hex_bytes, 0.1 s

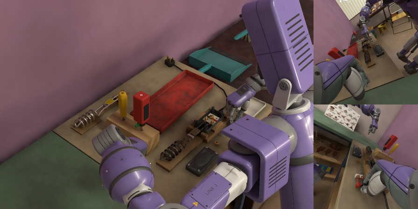R 317 1050 1171, -11 99 -12, -87 -15 -46, 1, tips 16 36 124, 16 59 126, 7 45 63, -10 43 55. L -38 945 829, 0 100 0, -49 0 -87, 0, tips 21 -44 80, 17 -46 124, 6 -44 75, -10 -40 66. Base. Camera 1926, 1 64 77, 100 -2 0

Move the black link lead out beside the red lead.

800800800800800800FBF800800800800800800800800800800800800800800800800800800FFF800800800800800800800800800800800800800800800
